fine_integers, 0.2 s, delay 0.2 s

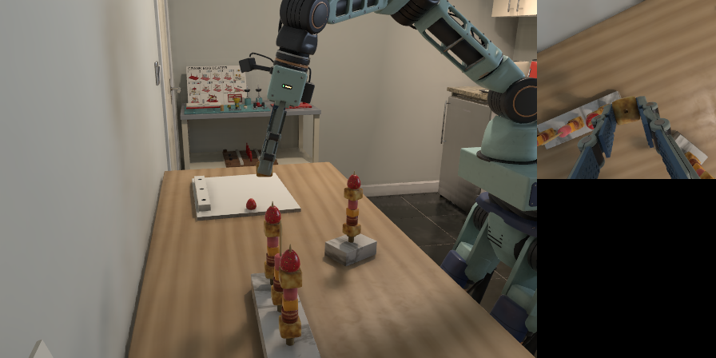R 669 159 263, 25 -4 -97, -16 -99 0, 31. Base. Camera 793 1010 504, -14 -94 -31, -99 15 -1
66917,15947,26305,30819,-2482,3944,3131,0,0,0

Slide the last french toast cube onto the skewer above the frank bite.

67243,27148,26621,31071,-983,4062,2761,0,-11,0
